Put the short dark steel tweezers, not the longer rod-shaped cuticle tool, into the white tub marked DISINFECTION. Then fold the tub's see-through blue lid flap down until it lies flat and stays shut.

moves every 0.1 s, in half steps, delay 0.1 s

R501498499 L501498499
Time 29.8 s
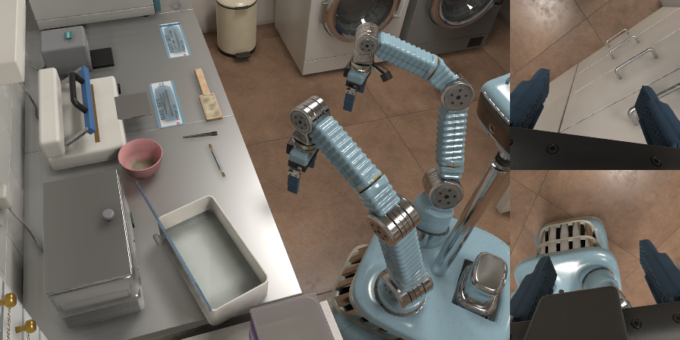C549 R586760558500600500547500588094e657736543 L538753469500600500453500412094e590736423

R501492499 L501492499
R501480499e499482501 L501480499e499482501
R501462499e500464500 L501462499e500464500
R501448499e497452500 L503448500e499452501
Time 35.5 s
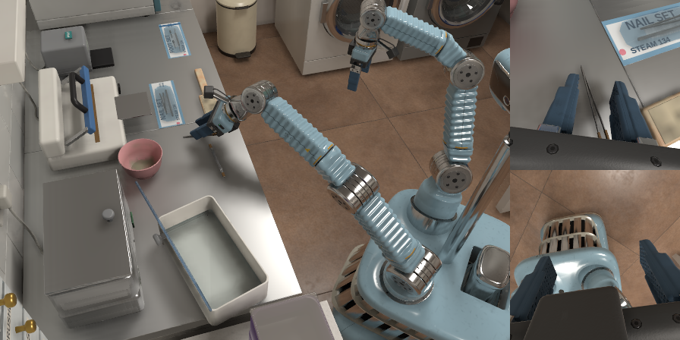C549 R586739558500600500547500588094e657715542 L466734494428567517523500597035e567729441

L501506499
L501506499
L501506499
L503504500
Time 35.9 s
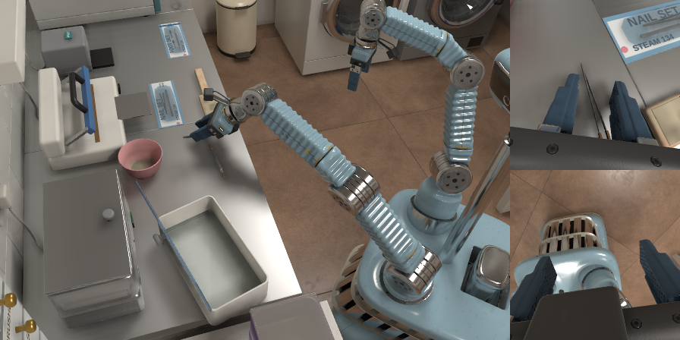C549 R586739558500600500547500588094e657715542 L466736494428567517523500597035e567728440

L503506500
L503506500
L501496499
hold
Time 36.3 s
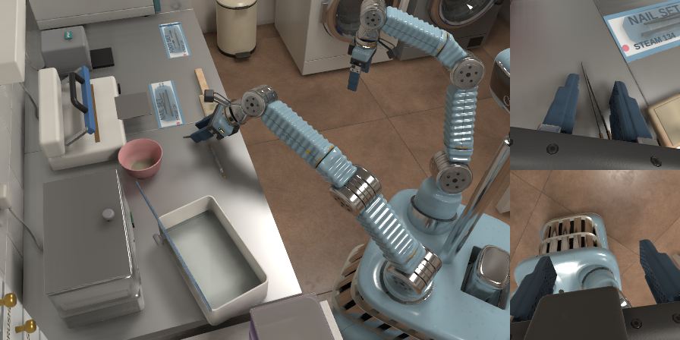C549 R586739558500600500547500588094e657715543 L466737494427566517523500597035e568728439

hold
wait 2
L503498500
L503498500500500500464
hold
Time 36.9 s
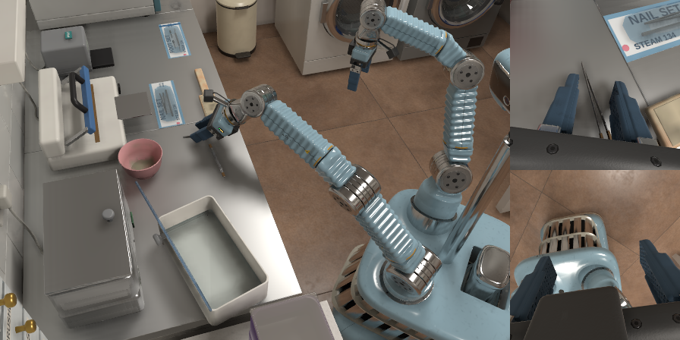C549 R586739558500600500547500588094e657715543 L466737494428567517523500597035e567728439

hold
hold
hold
hold
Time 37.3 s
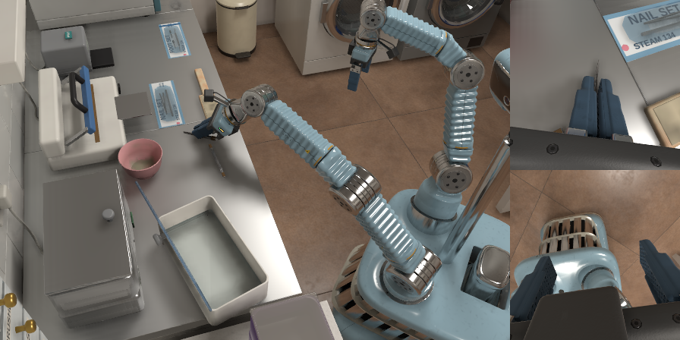C549 R586739558500600500547500588094e657715543 L466737494428567517523500597005e567728439

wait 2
L506478492501494499500
L510458479501490499500
L513440456504486499500
L513436431504484499500
L510440411504484499500
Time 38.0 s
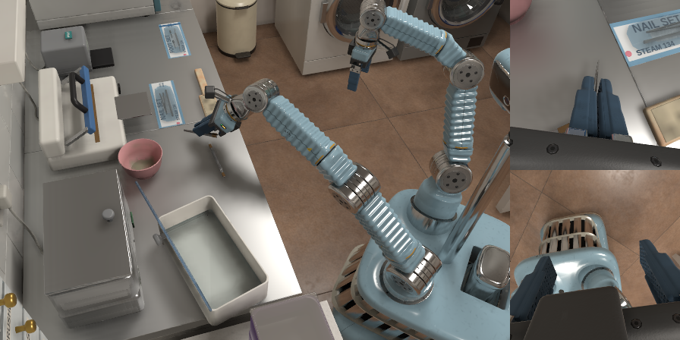C549 R586739558500600500547500588094e657715543 L467731490428568514518498598005e568728441

L508446398504484499500
L506456390503484500500
L506460390503484500500
L506464387501484501500
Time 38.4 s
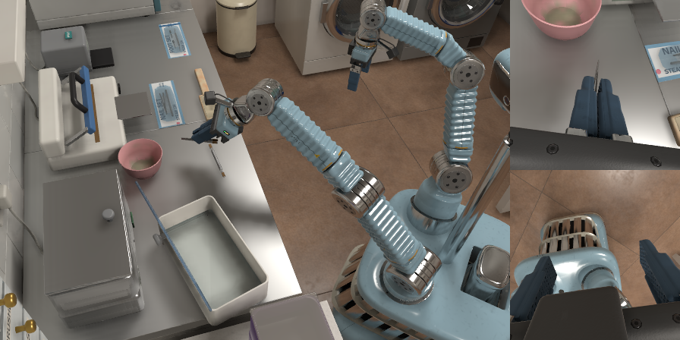C549 R586739558500600500547500588094e657715543 L468720471427568508507495600005e569726435

L506468387501486501500
L508472384500486500500
L508474384500486500500
L511478384499486499500
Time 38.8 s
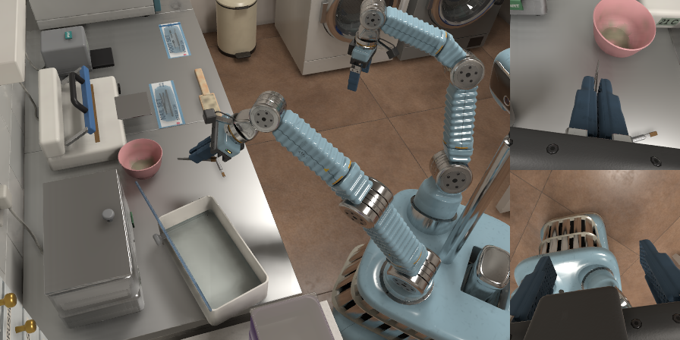C549 R586739558500600500547500588094e657715543 L469715449426567502497494600005e572723426

L511484384499486499500
L513490383499484496500
L513496383499484496500
L514508393500482492500
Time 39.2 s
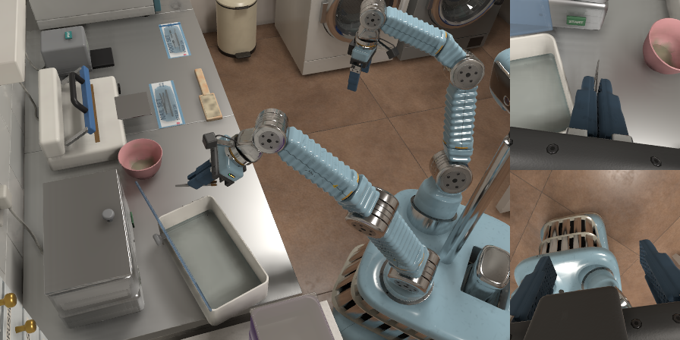C549 R586739558500600500547500588094e657715543 L471712426427568494488495599005e574723418

L513516405500484489500
L511524426500484486500
L510528448499488487500
L508518472500492492500
